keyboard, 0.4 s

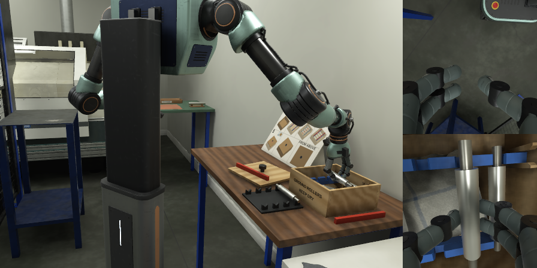R 532 429 1107, 17 98 12, 94 -20 28, 15, tips 0 -17 145, 12 15 146, -12 15 147. L -240 388 1447, 0 100 0, -54 0 -84, 18, tips 0 18 145, 12 -17 147, -12 -17 147. Base. Camera 525, 1 24 97, 100 -3 0

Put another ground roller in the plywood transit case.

R> d1 f17 s2 k2 l1 x15
